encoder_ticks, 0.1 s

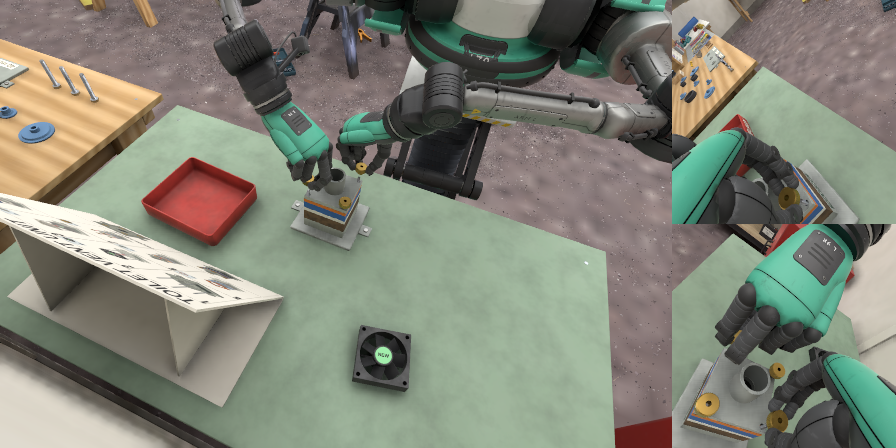R joints 88 76 -77 110 112 -66 -42, 459 -236 959, 1 -1 -100, 31 95 0, 14, tips 15 31 125, 25 59 126, 6 61 125, -10 43 56, -22 42 51. L joints 99 12 -89 90 111 -60 -36, 395 -155 960, 1 0 -100, 32 95 0, 14, tips 15 -31 124, 24 -59 125, 6 -61 125, -10 -43 56, -22 -42 51. Torso joints 224. Camera 878 -85 1421, -59 -13 -80, -30 95 7
3055,2911,1178,3303,3327,1303,1566,14,15,31,125,25,59,126,6,61,125,-10,43,56,-22,42,51,3179,2187,1039,3075,3310,1364,1643,14,15,-31,124,24,-59,125,6,-61,125,-10,-43,56,-22,-42,51,224

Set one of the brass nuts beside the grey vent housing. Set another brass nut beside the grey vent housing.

3055,2911,1177,3302,3327,1303,1566,0,16,44,121,23,51,123,6,56,123,-11,42,56,-21,42,51,3179,2187,1039,3075,3310,1364,1643,0,16,-42,121,23,-54,124,6,-55,122,-11,-44,55,-22,-42,51,224
